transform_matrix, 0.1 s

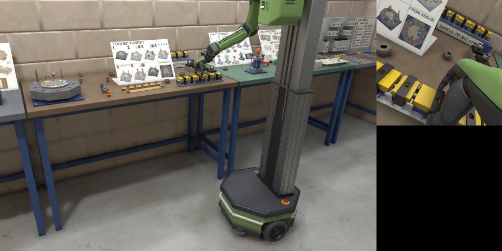R 300 -482 921, 17 5 -98, 19 -98 -2, 37, tips 15 11 124, 15 82 126, 6 43 71, -10 40 63. Base. Camera 1022 1480 1472, -29 -86 -41, -95 31 3
matrix: 0.968 0.186 0.172 0.300 0.179 -0.982 0.054 -0.482 0.179 -0.022 -0.984 0.921; gripper: 0.037; thumb: 0.015 0.011 0.124; index: 0.015 0.082 0.126; middle: 0.006 0.043 0.071; ring: -0.010 0.040 0.063
base: 0.000 0.000 0.000

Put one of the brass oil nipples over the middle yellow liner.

matrix: 0.966 0.186 0.180 0.300 0.182 -0.983 0.037 -0.481 0.184 -0.003 -0.983 0.938; gripper: 0.043; thumb: 0.015 0.007 0.124; index: 0.015 0.086 0.126; middle: 0.006 0.043 0.074; ring: -0.010 0.040 0.066
